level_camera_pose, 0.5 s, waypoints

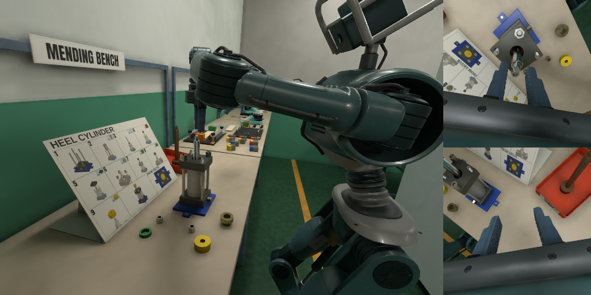R 14 121 939, -54 77 -33, -52 0 86, 49. L -65 147 687, 0 100 0, 39 0 -92, 27. Base. Camera 430, 2 30 95, 100 -5 0
R503530485446577467448500586049 L484537422500600500539500408027 B500500500

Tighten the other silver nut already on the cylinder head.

L477537418500600499580500439027
